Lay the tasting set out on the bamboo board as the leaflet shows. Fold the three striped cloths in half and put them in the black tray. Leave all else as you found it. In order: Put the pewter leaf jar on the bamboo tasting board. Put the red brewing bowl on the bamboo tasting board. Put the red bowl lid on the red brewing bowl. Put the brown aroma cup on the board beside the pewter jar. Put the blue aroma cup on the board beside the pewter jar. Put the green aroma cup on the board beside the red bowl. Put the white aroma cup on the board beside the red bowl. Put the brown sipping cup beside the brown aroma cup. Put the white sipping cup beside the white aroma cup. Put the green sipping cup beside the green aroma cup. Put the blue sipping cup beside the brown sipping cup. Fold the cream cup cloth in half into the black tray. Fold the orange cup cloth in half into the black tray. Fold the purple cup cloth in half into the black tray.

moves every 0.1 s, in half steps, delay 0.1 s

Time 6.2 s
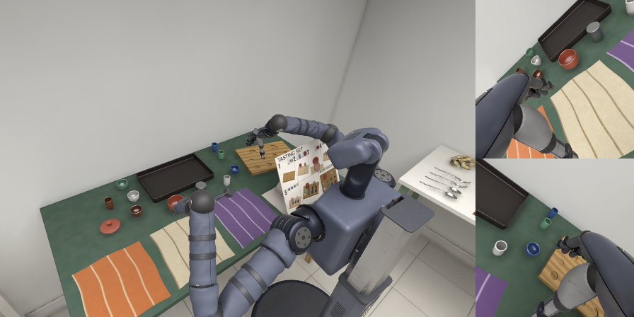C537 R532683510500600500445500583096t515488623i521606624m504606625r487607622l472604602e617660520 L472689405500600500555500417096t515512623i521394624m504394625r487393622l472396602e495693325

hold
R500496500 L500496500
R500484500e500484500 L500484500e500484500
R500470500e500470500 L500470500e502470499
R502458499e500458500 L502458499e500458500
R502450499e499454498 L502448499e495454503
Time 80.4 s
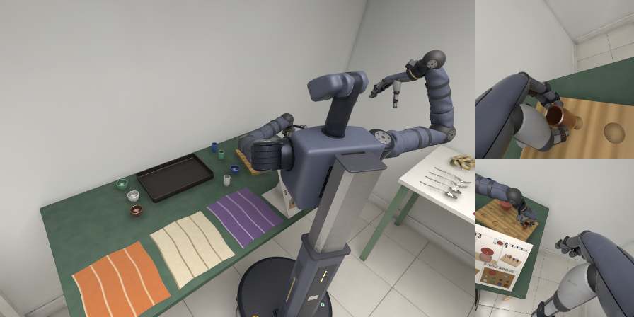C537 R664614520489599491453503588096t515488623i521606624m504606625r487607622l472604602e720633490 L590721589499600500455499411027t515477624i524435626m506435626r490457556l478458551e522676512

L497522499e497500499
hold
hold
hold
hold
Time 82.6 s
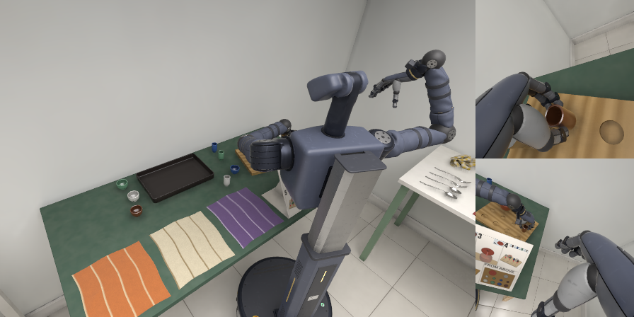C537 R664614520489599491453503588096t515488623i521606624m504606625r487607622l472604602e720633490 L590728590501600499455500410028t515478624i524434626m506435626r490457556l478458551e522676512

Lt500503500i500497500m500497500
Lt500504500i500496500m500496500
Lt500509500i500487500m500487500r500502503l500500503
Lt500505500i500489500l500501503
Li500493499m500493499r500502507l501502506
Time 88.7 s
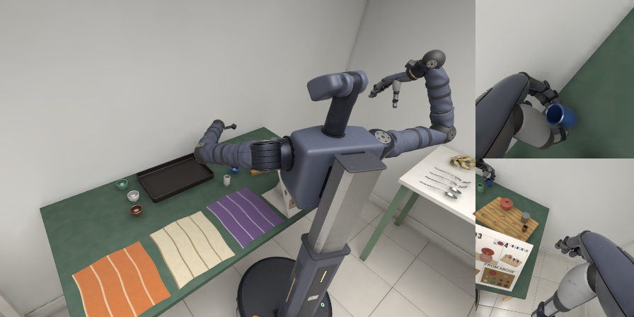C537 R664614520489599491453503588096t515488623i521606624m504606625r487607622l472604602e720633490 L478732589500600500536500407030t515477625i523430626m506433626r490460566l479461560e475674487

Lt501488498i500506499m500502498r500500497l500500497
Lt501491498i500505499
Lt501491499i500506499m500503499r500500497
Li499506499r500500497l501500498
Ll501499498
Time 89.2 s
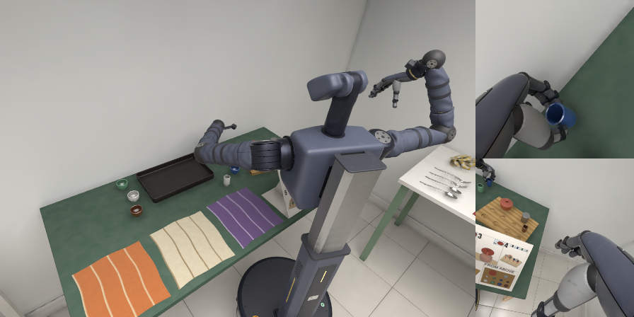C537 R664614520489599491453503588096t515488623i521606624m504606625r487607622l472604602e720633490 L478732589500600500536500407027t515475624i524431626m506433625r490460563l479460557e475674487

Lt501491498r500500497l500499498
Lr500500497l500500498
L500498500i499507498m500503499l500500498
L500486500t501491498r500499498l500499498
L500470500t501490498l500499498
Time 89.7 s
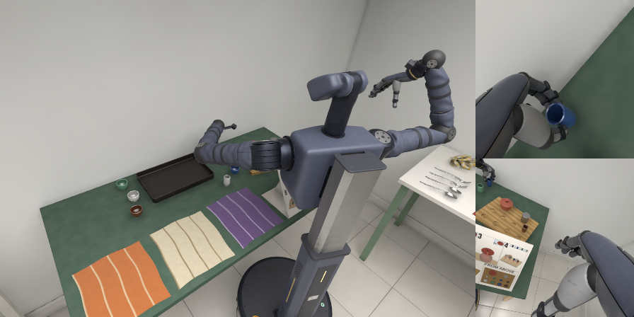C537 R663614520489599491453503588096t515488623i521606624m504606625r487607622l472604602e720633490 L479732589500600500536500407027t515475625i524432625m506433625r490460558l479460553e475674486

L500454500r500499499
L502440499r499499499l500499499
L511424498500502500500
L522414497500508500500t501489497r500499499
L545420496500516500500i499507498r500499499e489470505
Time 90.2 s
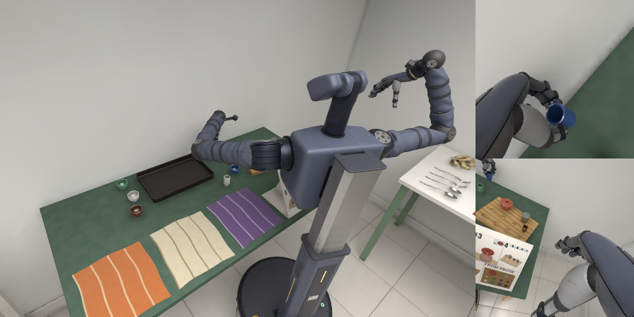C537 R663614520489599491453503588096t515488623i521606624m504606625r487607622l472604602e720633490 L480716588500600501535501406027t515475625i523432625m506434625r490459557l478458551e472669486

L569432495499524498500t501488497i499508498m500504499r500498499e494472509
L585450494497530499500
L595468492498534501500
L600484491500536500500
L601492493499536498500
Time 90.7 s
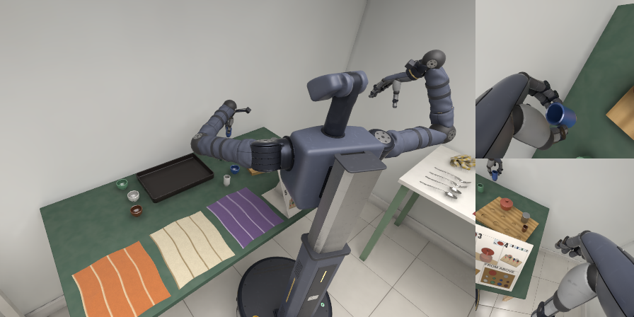C537 R664614520489599491453503588096t515488623i521606624m504606625r487607622l472604602e720633490 L502701587499600500509500400027t515474624i524431625m506434625r490457556l478458551e471664489

L601498493499536498500
L601500493500536500500e523502523
L601500493500536500500e525500527
L603498491500536500500
L603500491499536498500
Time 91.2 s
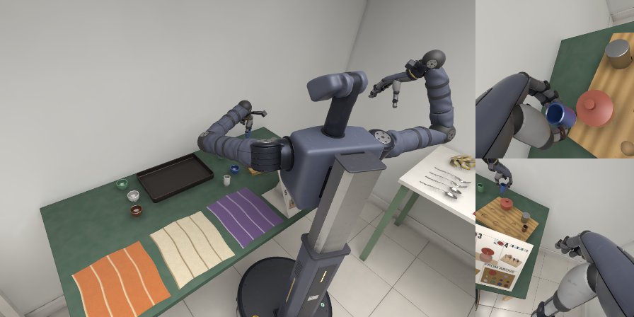C537 R664614520489599491453503588096t515488623i521606624m504606625r487607622l472604602e720633490 L530701585499600500475500403027t515474624i524431625m506434625r490457556l478458551e478665495

L601502493499536498500
L601504493502536499500
L601508493502536499500
L597520493500536500500
L591534492500532500500
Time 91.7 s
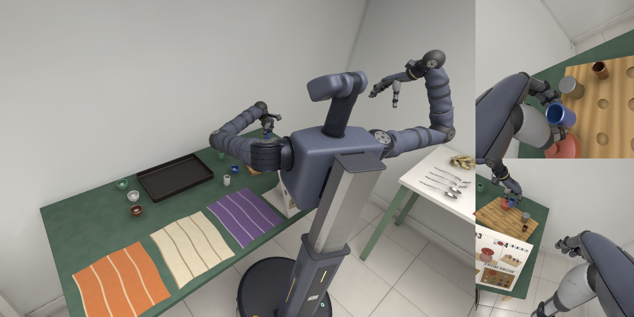C537 R664614520489599491453503588096t515488623i521606624m504606625r487607622l472604602e720633490 L558703583500600500443500418027t515474624i524431625m506434625r490457556l478458551e489667504

L570556494499524498500e543520514
L545572496499518498500e532524505
L521570498
L506560498
L500544500
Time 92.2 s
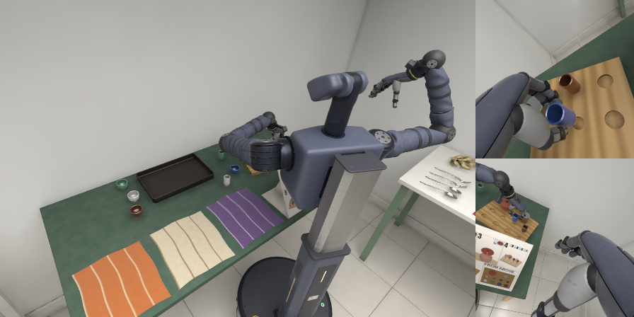C537 R664614520489599491453503588096t515488623i521606624m504606625r487607622l472604602e720633490 L572719581500600499430499429027t515474624i524431625m506434625r490457556l478458551e500673507

L499530498
L499514498
hold
L498500501
hold
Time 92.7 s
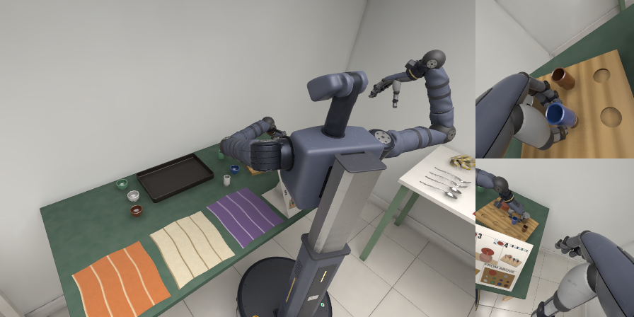C537 R664614520489599491453503588096t515488623i521606624m504606625r487607622l472604602e720633490 L572724581500600500430500429027t515474624i524431625m506434625r490457556l478458551e501676506

hold
L499502503498500501500
L498508504497500502500
L498512504
L498512501
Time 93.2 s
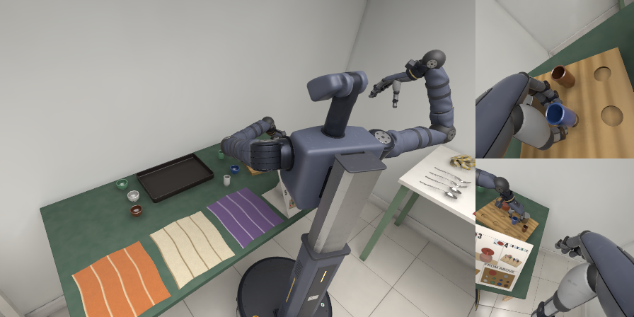C537 R664614520489599491453503588096t515488623i521606624m504606625r487607622l472604602e720633490 L571726582499600498430498429027t515474624i524431625m506434625r490457556l478458551e502676506

L500512500i499509498m500503499
L500510500
hold
hold
hold
Lt501494499i499504499m500501500
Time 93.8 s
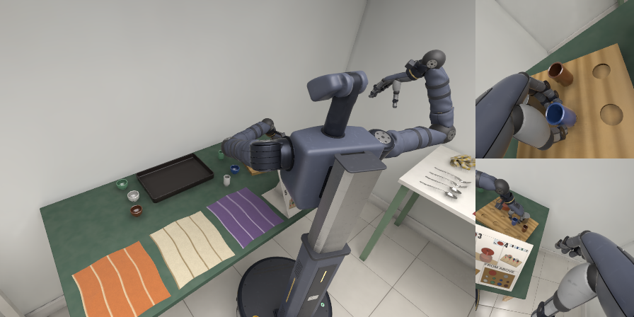C537 R664614520489599491453503588096t515488623i521606624m504606625r487607622l472604602e720633490 L571728582499600498430498429027t515474624i524432625m506434625r490457556l478458551e503677506

Lt501500500i500501500m500501500
Lt500501500i500498500m500499500
Lt500502500i500497500m500497500
Lt500503500i500496500m500496500
Lt500508500i500493500m500491500r500501502l500501501
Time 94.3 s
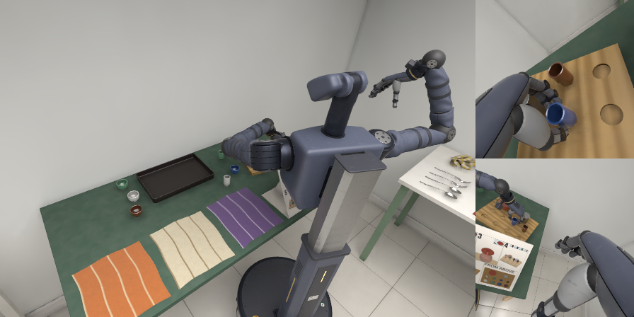C537 R664614520489599491453503588096t515488623i521606624m504606625r487607622l472604602e720633490 L571728582499600498430498429032t515477624i524429625m506431625r490457556l478458551e503677506

Lt500508500i500493500m500491500r500500504l501502505
Lr500501504l500501503
Lr500503504l501502503
Lr500503504l501502503
Lr500501505
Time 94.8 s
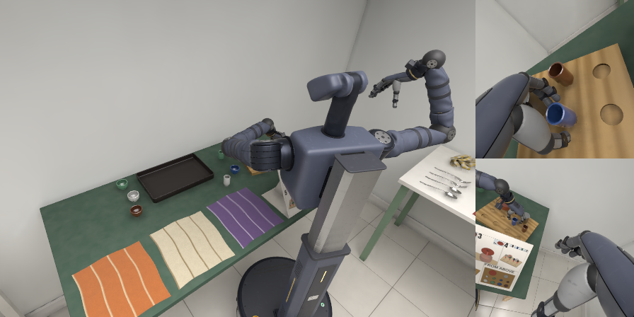C537 R664614520489599491453503588096t515488623i521606624m504606625r487607622l472604602e720633490 L571728582499600498430498429048t515485624i524421625m506422625r490459561l479461556e503677506

Ll500500502
Lr500500502
Lr500500501l500500501
Ll500500501
L500494500
L500480500
L499464498
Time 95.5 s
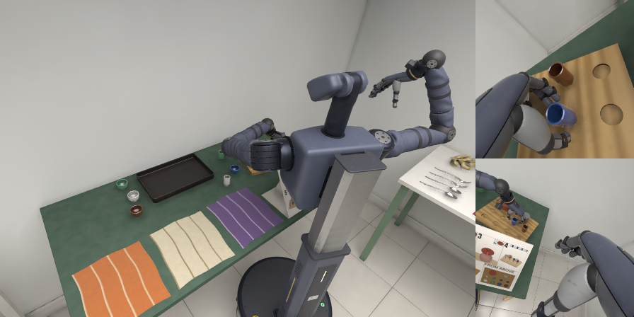C537 R664614520489599491453503588096t515488623i521606624m504606625r487607622l472604602e720633490 L571728582499600498430498429049t515485624i524421625m506422625r490460566l478461559e503677506

L499448498
L488438496500496500500
L468430495500490500500
L441440491500482500500
L420454488500474500500e437478475
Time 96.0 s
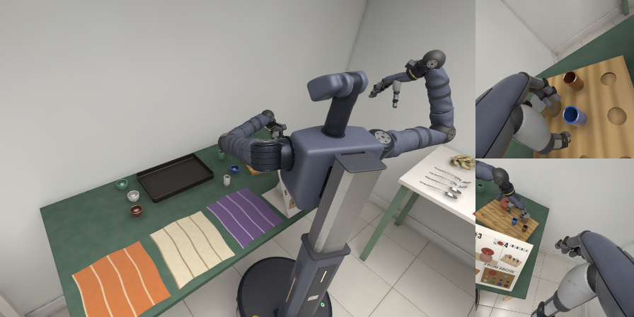C537 R664614520489599491453503588096t515488623i521606624m504606625r487607622l472604602e720633490 L568713582499600498433498426049t515485624i524421625m506422625r490460566l478461559e498672507

L408472485500470500500
L404484482500470500500
L402494484500468500500
L402498484500468500500
L402500484500468500500
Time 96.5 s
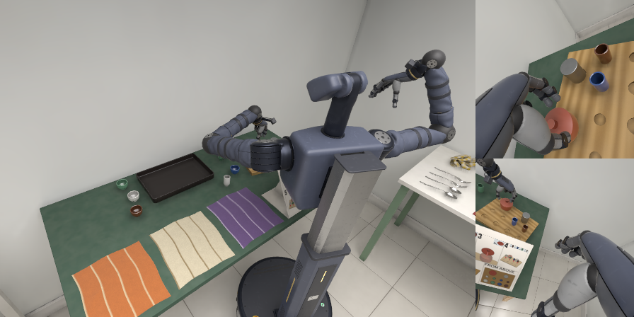C537 R663614520489599491453503588096t515488623i521606624m504606625r487607622l472604602e720633490 L543706578500600499456499410049t515485624i524421625m506422625r490460566l478461559e481669496

L402500484500468500500
L402502484500470500500e456488452
L403500485500470500500
L403506485500468500500
L405512484500468500500
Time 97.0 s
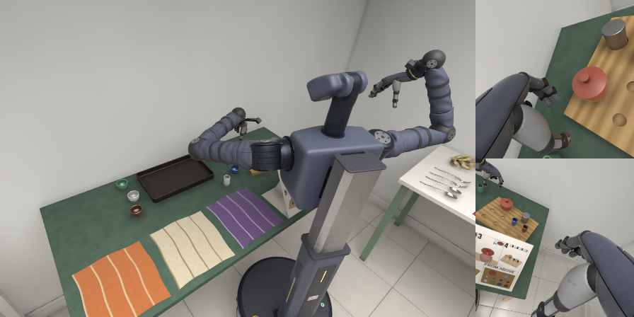C537 R663613520489599491453503588096t515488623i521606624m504606625r487607622l472604602e720633490 L516706573500600500484500401049t515485624i524421625m506422625r490460566l478461559e468667483

L408524485500470500500
L412538484501472502500
L430556489501478502500
L457574493500486500500
L479578497498492501500
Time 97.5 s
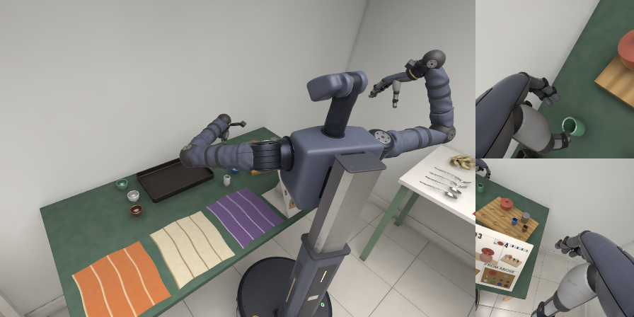C537 R663613520489599491453503588096t515488623i521606624m504606625r487607622l472604602e720633490 L492715569500600500511500401049t515485624i524421625m506422625r490460566l478461559e462668471

L494568499e508518497
L500552500
L500534500
L501520497
hold
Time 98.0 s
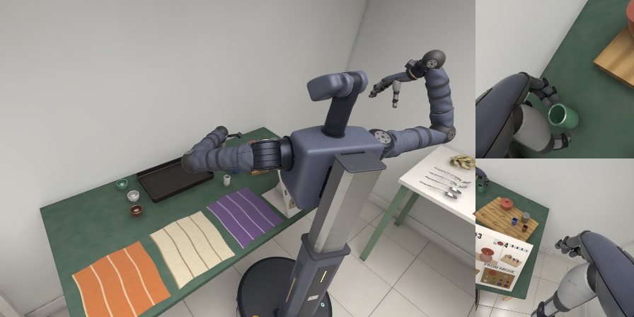C537 R664614520489599491453503588096t515488623i521606624m504606625r487607622l472604602e720633490 L490731569500600499515499401049t515485624i524421625m506422625r490460566l478461559e464674470

L500502500
hold
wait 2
Lt500496500i500504500m500504500
Lt500495500i500505500m500505500
Lt500495500i500505500m500505500
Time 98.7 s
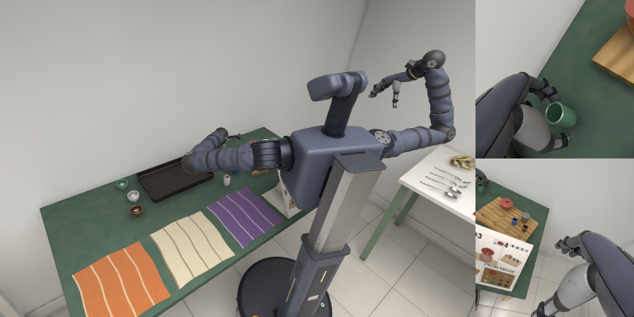C537 R663614520489599491453503588096t515488623i521606624m504606625r487607622l472604602e720633490 L490732569500600500515500401045t515483624i524423625m506424625r490460566l478461559e464674470

Lt500496500i500505500m500505500
Lt500496500i500505500m500505500
Lt500496500i500505500m500505500
Lt500496500i500505500m500505500
Lt500496500i500506500m500505500
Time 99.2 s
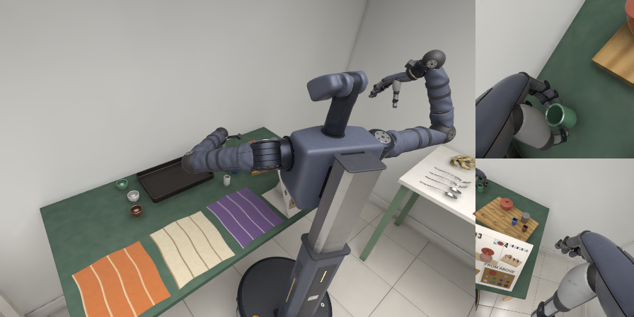C537 R664614520489599491453503588096t515488623i521606624m504606625r487607622l472604602e720633490 L490732569500600500515500401031t515477625i524431626m506432625r490460566l478461559e464674470

Lt500501500i500501500m500505500
Lt500497499i500502499m500501499
Lt501491498i499504499m500501499r500500499l500499499
L500500500t501489498m500502499r500500497l501500497
Li499505499m500503499l501499497
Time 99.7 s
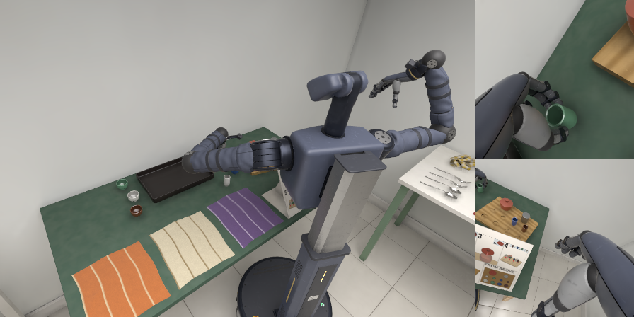C537 R663614520489599491453503588096t515488623i521606624m504606625r487607622l472604602e720633490 L490732569500600500515500401028t515476624i524432626m506434625r490460565l478461558e464674470

Lr500500497
Lm500504498r500500497l501499498
Ll500500498
Lr500500497l500500498
L500496500
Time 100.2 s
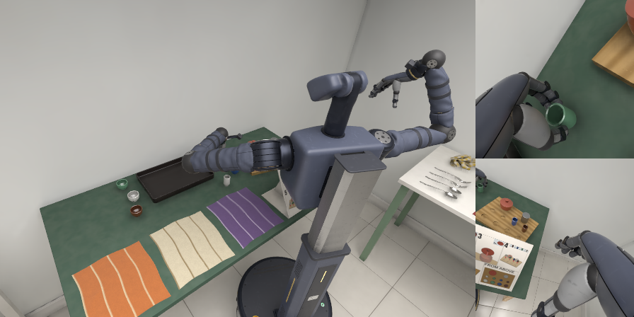C537 R663614520489599491453503588096t515488623i521606624m504606625r487607622l472604602e720633490 L490732569500600500515500401027t515476624i524432626m506434625r490460561l479460554e464674470

L500486500m500503499r500499497l500499498
L500472500
L500454500
L502438499r499499499l500499499
L513424501500504500500
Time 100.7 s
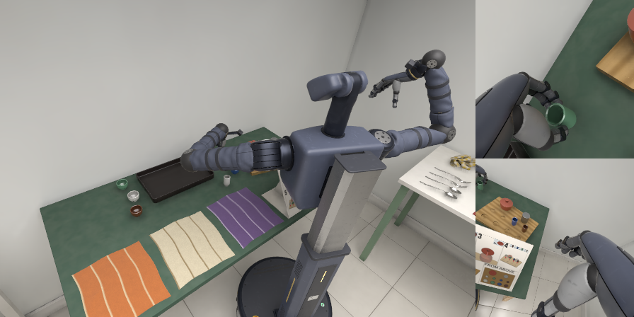C537 R663614520489599491453503588096t515488623i521606624m504606625r487607622l472604602e720633490 L490724569500600500515500401027t515476624i524432626m506434625r490459557l479459552e463672470

L530418502500508500500
L555426504500516500500r500499499
L577440507500524500500e508482533
L592460508500528500500e517490539
L599478508499528498500e524500544
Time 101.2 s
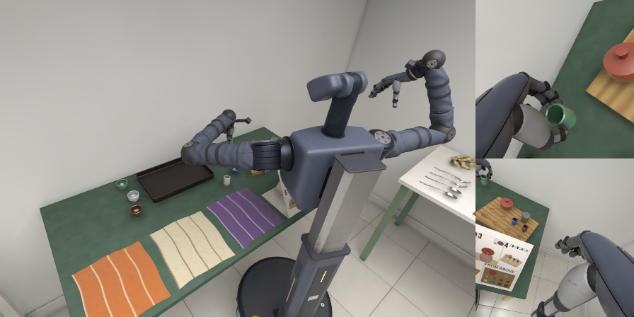C537 R663614520489599491453503588096t515488623i521606624m504606625r487607622l472604602e720633490 L503705570499600500501500400027t515476624i524432626m506434625r490458556l478458551e463666475

L602490509499530498500
L600494510500530500500
L602502509500530500500
L601506507500530500500
L601512507500528500500
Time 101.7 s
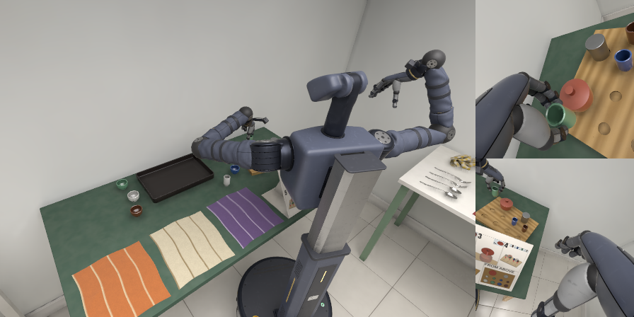C537 R663614520489599491453503588096t515488623i521606624m504606625r487607622l472604602e720633490 L532704572500600500472500404027t515475624i524432626m506434625r490458556l478458551e472668487

L597524508500528500500
L578546505502524499500e541518528
L555564504501516497500
L528566503501508497500t500490498i499507498m500504499
L507560500t500489498
